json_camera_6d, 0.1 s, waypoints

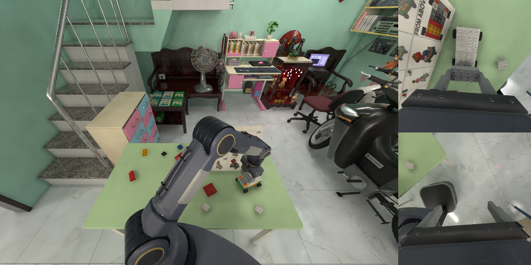R 504 385 307, 0 73 68, 87 34 -36, 110. L 259 233 722, 0 73 68, 38 63 -68, 63. Base. Camera 1506, 0 -74 -68
{"right": {"position": [0.504, 0.385, 0.307], "rotation": [0.498, -0.589, 0.637, 0.867, 0.340, -0.364], "gripper": 0.110}, "left": {"position": [0.259, 0.233, 0.722], "rotation": [0.926, -0.254, 0.280, 0.378, 0.629, -0.680], "gripper": 0.063}, "base": [0.000, 0.000, 0.000]}

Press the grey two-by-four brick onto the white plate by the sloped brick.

{"right": {"position": [0.504, 0.385, 0.307], "rotation": [0.498, -0.589, 0.637, 0.867, 0.340, -0.364], "gripper": 0.110}, "left": {"position": [0.285, 0.235, 0.738], "rotation": [0.926, -0.257, 0.276, 0.377, 0.624, -0.684], "gripper": 0.051}, "base": [0.000, 0.000, 0.000]}
